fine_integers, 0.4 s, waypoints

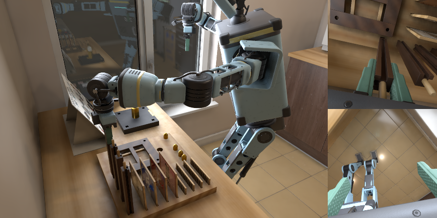R 300 -278 346, 0 0 -100, 0 -100 0, 110. L 563 518 221, 0 1 -100, -53 85 1, 21. Base. Camera 278 1229 757, 10 -87 -49, -99 -11 -1
30002,-27840,34640,-31410,14,35,11000,56260,51838,22118,-8635,30198,115,2146,0,0,0

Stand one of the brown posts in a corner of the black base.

29959,-27876,34675,-31405,13,16,11000,56640,47063,30860,-8641,30211,107,0,3,-3,0
